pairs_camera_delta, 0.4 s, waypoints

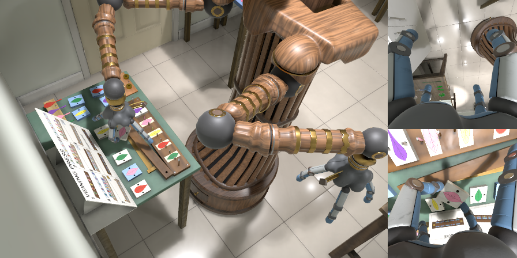R -316 9 1557, -6 56 82, -39 75 -54, 66, tips 0 -42 179, 141 0 162, 0 44 179, -137 0 165. L 456 194 1154, -5 56 83, -95 -29 13, 195, tips 0 110 179, 110 0 179, 0 -110 179, -110 0 179. Camera 1383, 6 -56 -83

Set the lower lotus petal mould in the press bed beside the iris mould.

R: position x=+32 y=-26 z=+13 rotation rx=+2.7 ry=-24.6 rz=-37.1 grip=-15 thumb thumb_x=+0 thumb_y=+3 thumb_z=-1 index index_x=+0 index_y=+0 index_z=+0 middle middle_x=+0 middle_y=-4 middle_z=-1 ring ring_x=-3 ring_y=+0 ring_z=-3 | L: position x=+0 y=+0 z=+0
